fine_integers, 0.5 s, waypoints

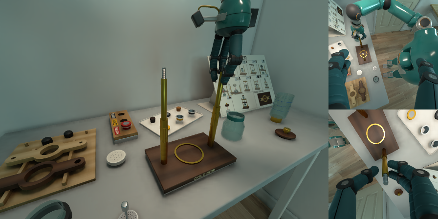R 500 -200 993, 0 0 -100, 99 -16 0, 16, tips 0 -17 145, 12 16 146, -12 16 147. L 380 85 1381, -16 -67 -72, -98 5 17, 126, tips 0 75 145, 12 -74 147, -12 -74 147. Base. Head -9 24. Camera 199 -14 1052, 90 -14 -41, -15 -99 0
50045,-20008,99345,-23941,-20300,-62,1646,0,-1740,14509,1152,1621,14632,-1152,1610,14651,37997,8524,138109,17345,-17149,5116,12610,0,7514,14545,1151,-7409,14653,-1152,-7409,14653,0,0,0,-1501,4195

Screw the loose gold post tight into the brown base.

50201,-20336,99390,-9961,-29780,-93,1689,0,-1752,14508,1151,1634,14628,-1152,1566,14657,37970,8521,138144,17344,-17152,5117,12610,0,7516,14544,1151,-7410,14652,-1152,-7410,14652,-14,14,1,-1504,4195
